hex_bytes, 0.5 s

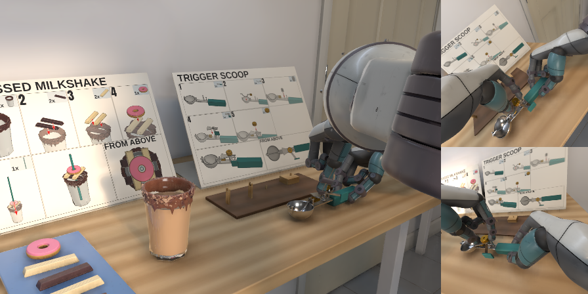R 301 378 901, -57 71 -40, -58 0 82, 9, tips 24 36 153, 25 77 155, 9 55 78. L 237 333 850, -1 100 4, 29 4 -96, 0, tips 5 -45 154, 39 -71 155, 9 -56 87. Camera 396, 1 29 96, 100 -2 0

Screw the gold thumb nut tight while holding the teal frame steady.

800800800800800800FFF800800800800800800800800800800800800800800800E698FD8537FA7247B3801800800800
